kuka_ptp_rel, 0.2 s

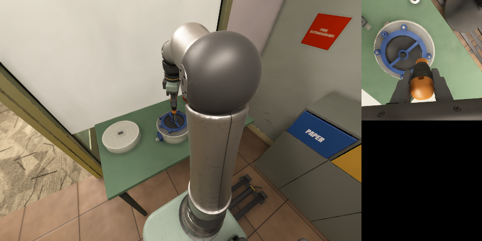R joints 1 6 -16 105 2 69 108, 450 -116 320, 0 0 -100, -81 58 0, 31. Torso joints 512. Base. Camera 1 110 723, 59 -34 -73, -50 -86 0

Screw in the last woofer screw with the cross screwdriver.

PTP_REL {A1 4.47, A2 1.63, A3 -0.24, A4 -2.07, A5 0.58, A6 0.57, A7 -29.43}
GRIP(21.5)
